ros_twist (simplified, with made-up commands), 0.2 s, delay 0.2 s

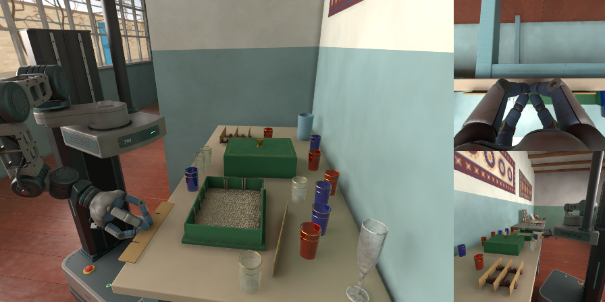R 400 -159 6, 81 34 -47, 3 78 63, 8, tips 0 -13 157, 14 0 156, 0 14 157, -14 0 157. Base. Camera 933 -508 481, -52 76 -39, 83 56 -2

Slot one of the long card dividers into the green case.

twist: {linear: {x: 0.014, y: 0.003, z: 0.073}, angular: {x: 0.00, y: 0.00, z: 0.00}}
gripper: {position: 0.000}
thumb: {thumb_x: 0.000, thumb_y: 0.000, thumb_z: 0.000}
index: {index_x: 0.000, index_y: 0.000, index_z: 0.000}
middle: {middle_x: 0.000, middle_y: 0.000, middle_z: 0.000}
ring: {ring_x: 0.000, ring_y: 0.000, ring_z: 0.000}
cmd_vel: {linear: {x: 0.000, y: 0.000}, angular: {z: 0.00}}
